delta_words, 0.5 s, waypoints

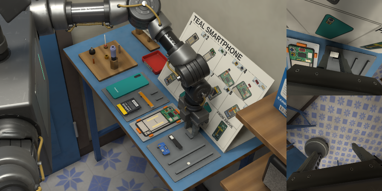R 59 881 295, 0 100 0, 19 0 -98, 110. L 156 1103 906, 0 100 0, 54 0 -84, 31. Base. Camera 1939, -1 72 70, 100 1 0

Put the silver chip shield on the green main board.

R right 0 L right 0 tipaway 0 close 9 B500500500
